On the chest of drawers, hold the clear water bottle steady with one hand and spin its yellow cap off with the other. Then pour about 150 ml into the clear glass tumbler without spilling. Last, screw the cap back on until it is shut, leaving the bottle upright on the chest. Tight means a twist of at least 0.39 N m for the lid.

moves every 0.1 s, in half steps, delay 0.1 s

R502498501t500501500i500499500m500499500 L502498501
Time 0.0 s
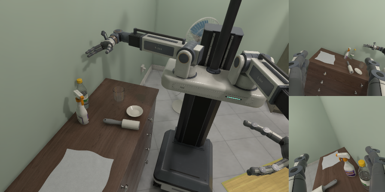C538 R438617496460512409415531541126t500425646i512574647m488574647e484609539 L587610333403508523520471594126t500575645i512426647m488426647e646605344

R503500497509500505500t500509500i500491500m500491500
R504504493521498513500t500512500i500488500m500488500
R506508487534496519500t500511500i500489500m500489500
R503512482545496524500t500503501i500498501m500498501
R501514482551494526500t500518502i500487502m500487502
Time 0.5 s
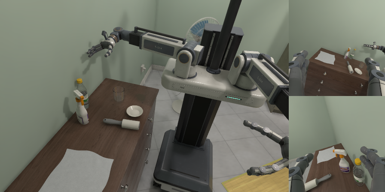C538 R439619493459527413411510545108t500437646i512562647m488562647e486604535 L587610333403508523520471594126t500575645i512426647m488426647e646604344

R499516483551494526500t500499499i500498499m500498499
R495518484551492526500t500499499i500499499m500499499
R495518484551490526500t500502499i500498499m500498499
R492518485551488524500t500498499i500503499m500503499 L500498500
R492518485551486524500
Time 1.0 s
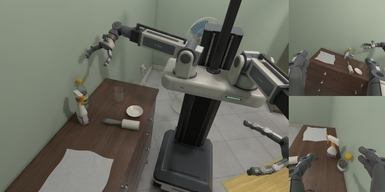C538 R437625489456555429410470532097t500443646i512557647m488557647e487595523 L587610333403508523520471594126t500575645i512426647m488426647e646604344

R492518485549484523500
R491518487549484523500
R491518487550482521500
R491516487550482520500
R491518487550480520500
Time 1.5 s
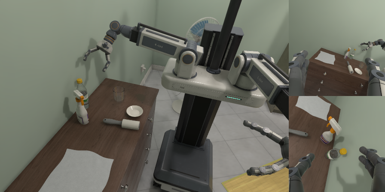C538 R434631486453574452417445497104t500439646i512560646m488560646e487591510 L587610333403508523520471594126t500575645i512426647m488426647e646604344

R491520487549478519500
R490520484549478517500
R490520484550478515500
R492522485550478513500
R491526487550476513500
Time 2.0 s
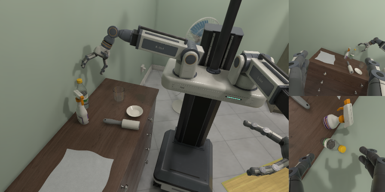C538 R431638483448583478431444454104t500439646i512560646m488560646e487592495 L587610333403508523520471594126t500575645i512426647m488426647e646604344

R490528486551476511500
R490532486551478511500
R488536486553478512500
R487540488553478512500
R486544490551480511500
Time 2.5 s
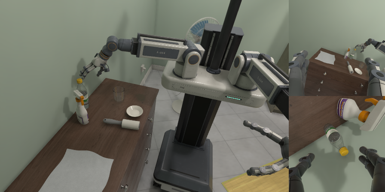C538 R427647480441580506450469419104t500439646i512560646m488560646e488600479 L587610333403508523520471594126t500575645i512426647m488426647e646604344

R483552493550482515500
R478558495547482518500
R477560499542482521500
R480556502531482522500
R485546502519484520500
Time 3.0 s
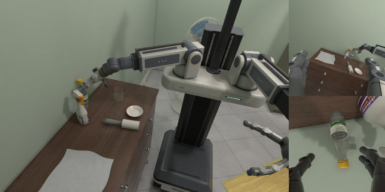C538 R421662479426563524467498406104t500439646i512560646m488560646e490620470 L587610333403508523520471594126t500575645i512426647m488426647e646604344

R491530501509490513500
R498512501503496505500
hold
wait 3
R501496502
hold
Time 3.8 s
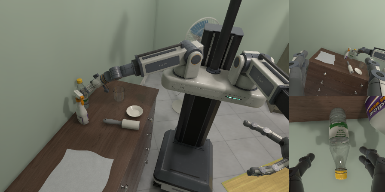C538 R420666479422557523472500404104t500439646i512560646m488560646e491626471 L587610333403508523520471594126t500575645i512426647m488426647e646604344

R501496502
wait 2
R499500502t500502500i500499500m500499500
R494510500t500507500i500495500m500495500
R488522498t500506500
R480532498t500504500i500495500m500495500
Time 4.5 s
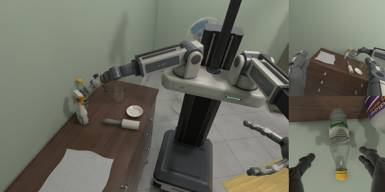C538 R419668479422557523472500404098t500443646i512558646m488558646e490628471 L587610333403508523520471594126t500575645i512426647m488426647e646604344

R475538501i500494500m500494500
R472538504t500501500i500494500m500494500
R474532504i500494500m500494500
R478524504t500503500i500494500m500494500
R484516504t500504500i500494500m500494500
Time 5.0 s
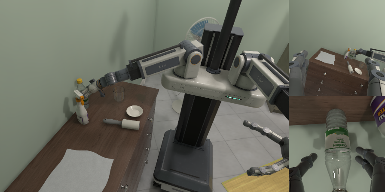C538 R412677479422557523472500404087t500445646i512550646m488550646e482636471 L587610333403508523520471594126t500575645i512426647m488426647e646604344

R493506504t500504500i500494500m500494500
Rt500504500i500495500m500495500
Rt500504500i500495500m500495500
Rt500504500i500495500m500495500
Rt500504500i500495500m500495500
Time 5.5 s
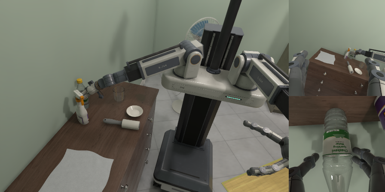C538 R410679480422557523472500404074t500451646i512542646m488542646e481636471 L587610333403508523520471594126t500575645i512426647m488426647e646604344

Rt500504500i500495500m500495500
Rt500504500i500495500m500495500
Rt500505500i500499500m500495500
Rt500505500i500501500m500495500
Rt500505500m500499500
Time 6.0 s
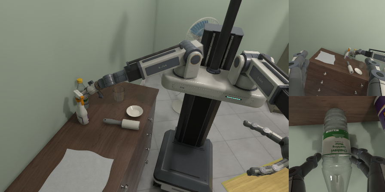C538 R410679480422557523472500404063t500457646i512537646m488536646e481636471 L587610333403508523520471594126t500575645i512426647m488426647e646604344

Rt500505500i500501500m500501500
Rt500505500
Rt500505500
Rt500507499i500493500m500492499
R504496501t500516496i500485498m500484497 L499500502498500499500t500496500i500504500m500504500
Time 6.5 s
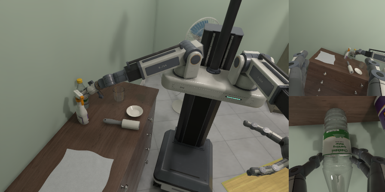C538 R410679480422557523472500404059t500463646i512539646m488538647e481636471 L587610333403508523520471594126t500575645i512426647m488426647e646604344

R516480501t500523493i500479496m500478495 L488506505491504495500t500488500i500512500m500512500
R530462503500504500500t500523494i500481496m500480496 L474514509485508489500t500488500i500512500m500512500
R546448514500514500500t500525494i500480496m500479496 L463520512479512485500t500490500i500511500m500511500
R557442519500524500500t500524494i500479496 L456526514474514484500t500493500i500511500m500511500
R564448503500530500500 L456528514470516482500t500494500i500511500m500511500
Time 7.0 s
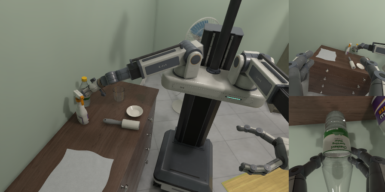C538 R417672482424558528465500406052t500465645i512536646m488533646e489629470 L580614334406519528524481595105t500562646i512440647m488440647e638602343

R568460477500534500500 L458526514470516482500t500494500i500511500m500511500
R566470449501532502500 L460524513472516483500t500494500i500511500m500511500
R563476429502526501500 L463524512472518483500t500493500i500511500m500511500
R562478421500518500500 L463524512472518483500t500492500i500511500m500511500
R561480418500514500500 L465522512471518485500t500491500i500505500m500505500
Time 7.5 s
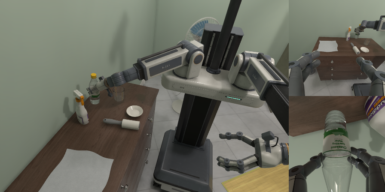C538 R435663471433557547442500418052t500465645i512535646m488532646e499623452 L569623338416542534538502592079t500553646i512456647m488456647e624597342

R559482418500510500500 L469518513471520485500t500491500i500505500m500505500
R559482416500506500500 L471518512471520485500t500491500i500504500m500504500
R561482416 L472516510473522486500t500492500
R561482418 L474516511473522486500t500498499i500505499m500505499
R561482418500498500500 L474512509473522486500t500485497i500515497m500515497
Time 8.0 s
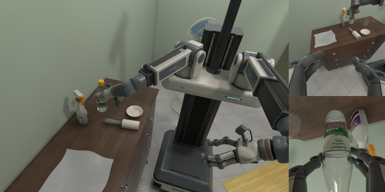C538 R450659449436557551437500422052t500465645i512535646m488532646e509620433 L561629340430562536557518581060t500540646i512463647m488463647e610592343

R564484421500496500500 L474512509472522487500t500495499i500504499m500504499
R566484422500494500500 L476510509472524487500t500499500i500497500m500497500
R567486424500494500500 L479508508473524486500
R573490426500492500500 L479506508475524486500i500494501m500494501
R575496431500488500500 L477504508474524488500
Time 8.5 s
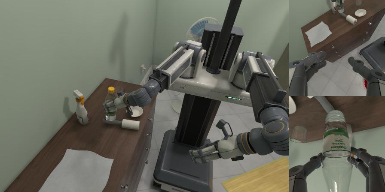C538 R467656428434557549441500419052t500465645i512535646m488532646e524618418 L555633342446578532575527560054t500536645i512466646m488466646e596587346

R579508440500486500500 L479502506474524488500
R578524451498486499500 L479500506475526486500
R568548469499486498500 L481498507477526487500
R555566485501488498500 L482496505477526487500
R535570496500492500500 L480494504477526487500
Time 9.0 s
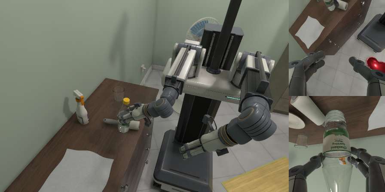C538 R486664415428557540451500413052t500465645i512535646m488532646e540626414 L549634343463590524590528534056t500537645i512464646m488464646e582582351

R518564501 L480494504477526487500
R510550503 L480492504477528487500
R505536504 L480488504477528487500
R501518502 L482486503479524487500
L486486504483522488500
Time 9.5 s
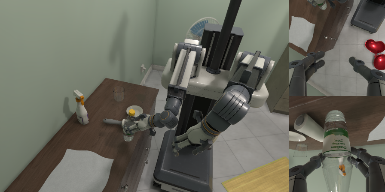C538 R490678415427557538454500411052t500465645i512535646m488532646e542636414 L544633343479597512598520505056t500537645i512464646m488464646e570577357

R502500501 L489490503486518492500
L491492501489512495500
L496494501495506496500
L499494502
hold
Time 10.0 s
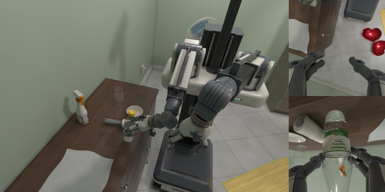C538 R490678415427557538454500411052t500465645i512535646m488532646e542636414 L542631343486599505599514492056t500537645i512464646m488464646e565575360

hold
hold
hold
hold
L504496501
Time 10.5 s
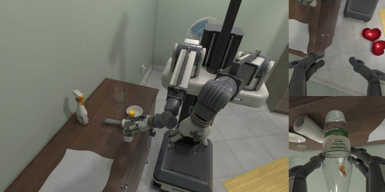C538 R490678415427557538454500411052t500465645i512535646m488532646e542636414 L542631343486599505599514492056t500537645i512464646m488464646e565575360

hold
hold
L499498502
hold
R502498501499498498500
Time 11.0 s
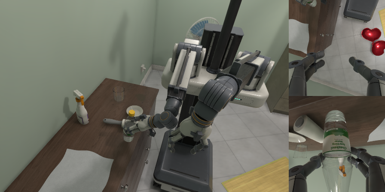C538 R490678414427557538454500411052t500465645i512535646m488532646e542636414 L542631343486599505599514492056t500537645i512464646m488464646e565575360

R502494501497498495500
R502490501496500493500
R502490501495500490500
R502492501495500490500
R502498501494500492500
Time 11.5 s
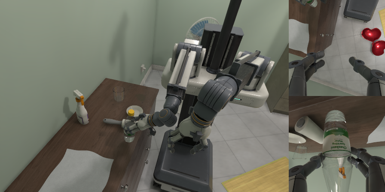C538 R490678414431563536454500411052t500465645i512535647m488532646e541632415 L542631343486599505599514492056t500537645i512464646m488464646e565575360

R502502501495500494500
R501504502499500496500
R501504502
hold
R502500501
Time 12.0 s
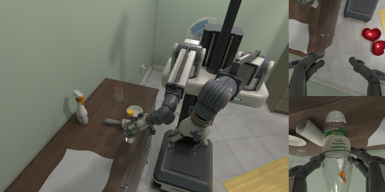C538 R490679414433566534454500411052t500465645i512535647m488532646e540632416 L542631343486599505599514492056t500537645i512464646m488464646e565575360

hold
hold
R502496501500500500500
hold
hold
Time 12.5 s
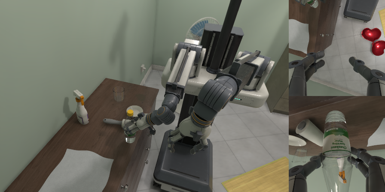C538 R490679414433566534454500411052t500465645i512535647m488532646e540631416 L542631343486599505599514492056t500537645i512464646m488464646e565575360

hold
hold
hold
hold
hold
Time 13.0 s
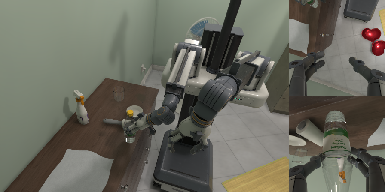C538 R490679414433566534454500411052t500465645i512535647m488532646e540631416 L542631343486599505599514492056t500537645i512464646m488464646e565575360

R501498502t500517497i500485497m500487498 L489498515498510499500
R501500502t500505499i500496499m500496499 L472500529497522497500
Rt500499500i500501500m500501500 L457500543497530497500
Rt500498500i500502500m500502500 L451500550497536497500
R502500501503500509500t500498500i500503500m500503500 L450502554495538496500
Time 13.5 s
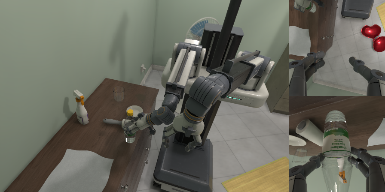C538 R490679414433566534454500411056t500463645i512537646m488534646e540632416 L535631350489599505596512475056t500537645i512464646m488464646e556575367

R502500501509500519500t500497500i500504500m500505500 L452502554494538498500
R501500502515500527500t500487500i500513500m500515500 L454500555494538498500
R499500504518498531500t500480500i500517500m500520500 L454500555495538496500
R494500505517498532500t500485500i500514500m500516500 L453500557497538497500
R490500505515500534500i500507500 L455502557497538497500
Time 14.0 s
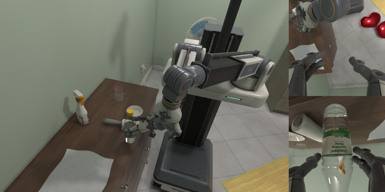C538 R489679415421547540455500411086t500447646i512551647m488550647e545643412 L522632364494600503581507442056t500537645i512464646m488464646e543575380

R489502507515500534500t500499500 L459502561497538497500
R489502509517500532500 L460500561497538497500
R489500507517498532500 L460500561497538497500
R492500506517498532500 L462500562497538497500
R496502505515500527500 L467500559497536497500
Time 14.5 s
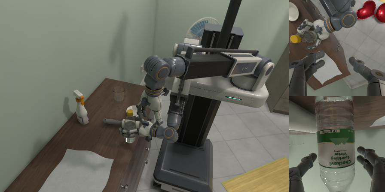C538 R486679416411514544456500410094t500444646i512555647m488555647e546659410 L510633379498600502556503417056t500537645i512464646m488464646e531576394

R499500504510500522500 L472500552496530499500
R499498502505500512500 L479500542496524499500
L486498531498518499500
L493498517500510500500
hold
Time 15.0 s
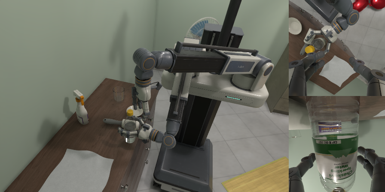C538 R485679417410500545455500410094t500444646i512555647m488555647e546665410 L504633390500600500536500407056t500537645i512464646m488464646e526576403

R502498501
hold
R499498502t500506500i500496500m500496500 L502496501500502500500
R488498507t500507500m500495500 L502496501500514500500
R478500512t500506500i500496500m500495500 L502496501500528500500
R475502513t500502500i500495500m500495500 L501498502500534500500
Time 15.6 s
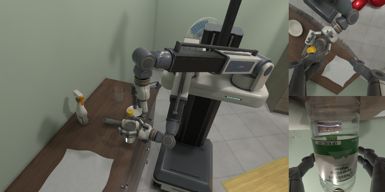C538 R483679418411500545455500411086t500449646i512552647m488552647e544665411 L504633391500600500528500404056t500537645i512464646m488464646e526576403

R480504511m500495500 L501498502500534500500
R492502506t500501500i500495500m500495500 L502498501498536499500
R499500502t500502500i500495500m500495500 L504498501498536499500
Rt500503500i500495500m500495500 L503498503500534500500
Rt500503500i500495500m500495500 L501496502500534500500
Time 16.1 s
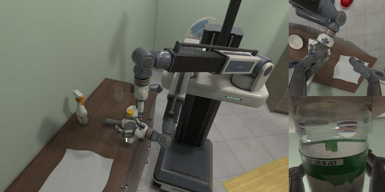C538 R480680419410500545455500410077t500451646i512546647m488545646e542666412 L504633391500600500496500400056t500537645i512464646m488464646e526576403

Rt500503500i500495500m500495500 L502496501500536500500
Rt500503500i500495500m500495500 L502498501500536500500
Rt500504500i500495500m500495500 L502498501500534500500
Rt500504500i500495500m500495500 L501498502499534502500
Rt500505500i500495500m500495500 L499498504499534502500
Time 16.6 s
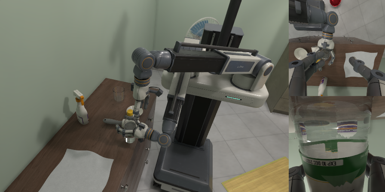C538 R480680419410500545455500410066t500456646i512539647m488538647e542666412 L504633391500600500464500407056t500537645i512464646m488464646e526576403

Rt500505500i500495500m500495500 L497500510500536500500
Rt500505500i500495500m500495500 L493504517498536499500
Rt500505500i500495500m500495500 L489506524498534499500
Rt500505500i500495500m500495500 L485508529500534500500
Rt500505500i500495500m500495500 L481510534500534500500
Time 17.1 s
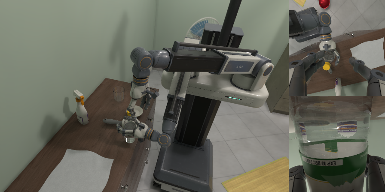C538 R480680419410500545455500410052t500463646i512532647m488531647e542666412 L501635394500600500436500423056t500537645i512464646m488464646e523578407

Rt500505500i500495500m500495500 L478512537500536500500
Rt500505500i500494500m500495500 L478512539499532502500
Rt500505500i500495500m500495500 L477512541499520502500
Rt500505500i500495500m500495500 L479512542
Rt500505500i500494500m500495500 L480512538
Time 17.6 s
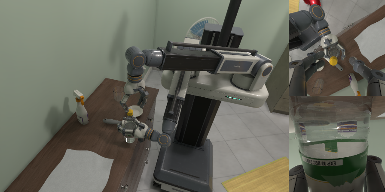C538 R480680419410500545455500410038t500470646i512525647m488524647e542666412 L495639404500600500419500442056t500537645i512464646m488464646e518581416

Rt500505500i500494500m500495500 L481512536
Rt500505500i500494500m500495500 L482510530
Rt500505500i500494500m500495500 L486506525
Rt500505500i500494500m500495500 L490504518
Rt500505500i500498500m500495500 L494502513
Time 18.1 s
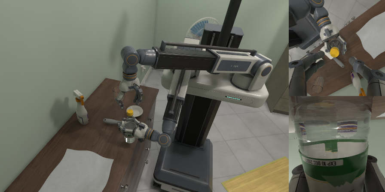C538 R480680419410500545455500410023t500477646i512517647m488517647e542666412 L490642412500600500419500442056t500537645i512464646m488464646e513584422

Rt500505500i500501500m500495500
Rt500501500m500498500
Rt500513495i500487495m500491496
Rt500526487i500475489m500481491
Rt500534478i500468483m500473485
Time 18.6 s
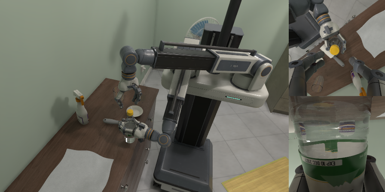C538 R480680419411500545455500411008t500486644i512511645m488511645e542666412 L489642413500600500419500442056t500537645i512464646m488464646e513584422

Rt500527483i500478488m500478488
Rt500525485i500485494m500485493
Ri500488496m500488496
hold
Ri500486494
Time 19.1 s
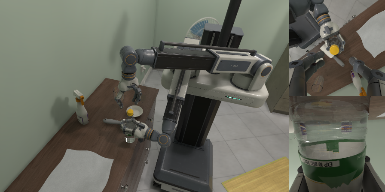C538 R480680419411500545455500411000t500492640i512500641m488500640e542666412 L489642413500600500419500442056t500537645i512464646m488464646e513584422

hold
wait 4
R502500501 L506512502t500495500i500505500m500505500
R502502501 L510530501
L511544499i500505500m500505500
L506548500t500495500i500505500m500505500
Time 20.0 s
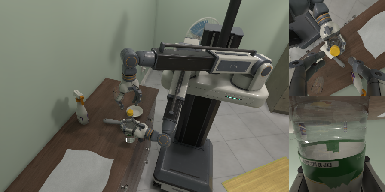C538 R480680419411500545455500411000t500492640i512500641m488500641e541666412 L490647413500600500419500442049t500533645i512467647m488467647e514589422

L502542501t500495500i500505500m500505500
L502530501i500505500m500505500
L502514501t500495500i500505500m500505500
Lt500495500i500505500m500505500
Li500505500m500505500
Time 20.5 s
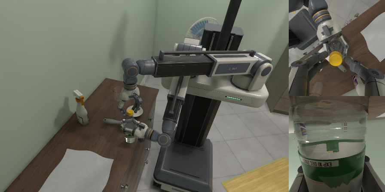C538 R480681419411501545455500411000t500492640i512500641m488500641e541666412 L491656413500600500419500442036t500527645i512474647m488474647e515595422

Lt500496500i500505500m500505500
L502498501t500496500i500505500m500505500
Lt500496500i500500499m500505500
Lt500496500i500499500m500505500
Rt500525484i500487494m500488494 Lt500494498i500506498m500505498
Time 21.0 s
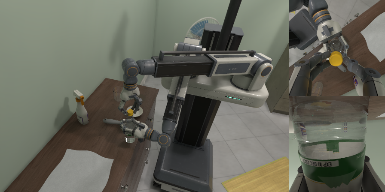C538 R480681419411501545455500411000t500492640i512500641m488500641e541666412 L491656413500600500419500442026t500522645i512477647m488480647e515595422

Lt500480491i500519494m500516494
Lt500473486i500524491m500522490
Lt500474487i500522492m500521491
Lt500474487m500521491
Lt500474487i500523491
Lt500473487m500522491
Lt500472486i500524491
Li500525490m500523490
Lt500471485m500524490
hold
Lt500470484i500526489m500525489
L502496501500494500500t500469483i500527489
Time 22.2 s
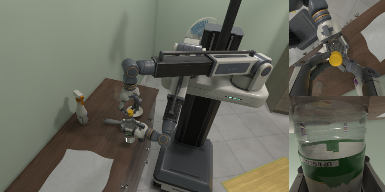C538 R480681419411501545455500411000t500492640i512500641m488500641e541666412 L491656413500600500419500442021t500519644i512479646m488482646e515595422

L502496501500486500500t500468482i500528488m500526488
L500496500500484500500
L500496500500484500500t500467482i500528488m500527488
L499496502500484500500t500466480i500530487m500529487
L499496502500482500500
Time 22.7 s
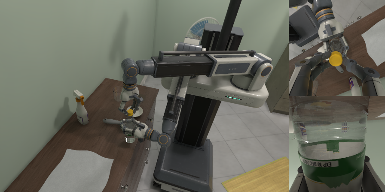C538 R480681419410501544456500410000t500492640i512500641m488500641e541666412 L491656413500600500427500432020t500518644i512480646m488482646e514595422

L499496502499482502500t500466480
L499496502499482502500
L499496502500484500500
L500496500500484500500
L500496500499484502500
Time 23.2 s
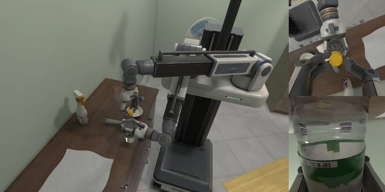C538 R479681419410501543457500410000t500492640i512500641m488500641e542666412 L491656413501600500437500422020t500518644i512480646m488483646e514595422

L500496500499482502500
L500496500500482500500
L500496500502482501500
L500496500501482502500
L500496500499480502500
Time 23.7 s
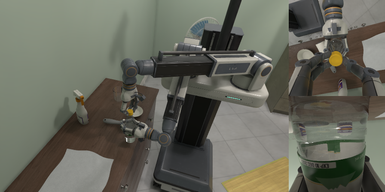C538 R479681419410501543457500410000t500493640i512500641m488500641e542666413 L490656413500600500447501415020t500518644i512480646m488482646e514595422

L500496500499480502500
Ri500488495 L500496500500480500500
L502496499500478500500
L502496499499476502500
L502496499499472502500
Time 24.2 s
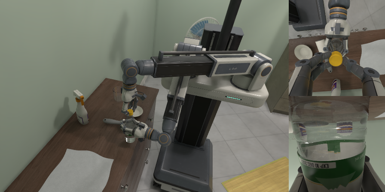C538 R479681419410501543457500410000t500493640i512500641m488500641e542666413 L491656413500600500461500408020t500518644i512480646m488482646e514595422

L502496499500470500500
L502496499500466500500
L502496499500464500500
L502496499500474500500
hold
